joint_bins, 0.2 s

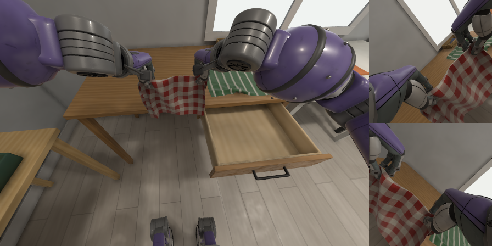R joints 98 45 -62 127 39 -87 59, 530 -99 1006, 24 0 -97, 95 19 23, 0, tips 23 47 121, 19 61 127, 5 50 123, -12 49 121. L joints 143 43 -113 126 47 -62 82, 531 76 1006, 25 0 -97, -93 28 -24, 0, tips 16 -42 125, 22 -57 124, 5 -55 126, -13 -51 122. Torso joints 391. Base. Head -6 54. Camera 172 -7 1260, 59 -6 -81, -10 -99 0

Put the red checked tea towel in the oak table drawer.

128 128 128 128 128 128 128 0 128 128 128 128 128 128 128 128 128 128 128 128 128 128 128 128 128 128 128 0 128 128 128 128 128 128 128 128 128 128 128 128 128 125 108 128 128 128
